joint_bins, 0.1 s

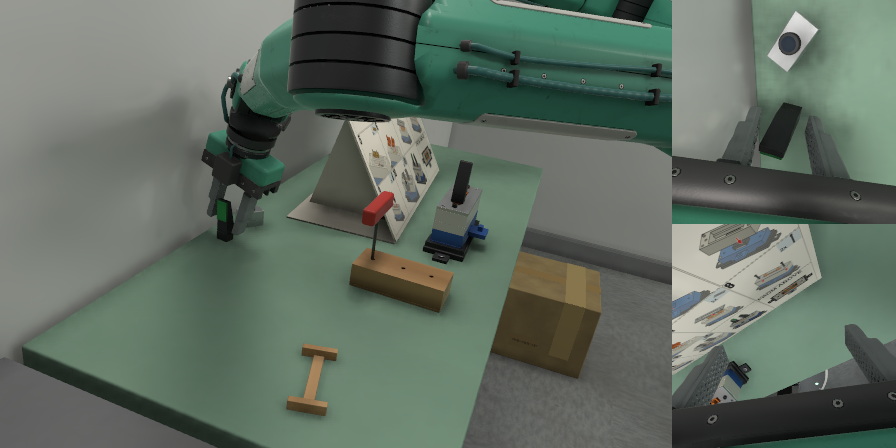R joints 95 27 -83 83 -86 100 -124, 658 -125 1029, 0 0 -100, 0 -100 0, 110. L joints 96 55 -113 91 81 -61 -41, 674 394 837, 25 5 -97, -95 -17 -26, 42. Torso joints 579. Camera 27 927 1217, 58 -71 -41, -74 -67 12

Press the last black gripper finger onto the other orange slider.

128 128 128 128 128 128 128 255 128 128 128 128 128 128 128 97 128
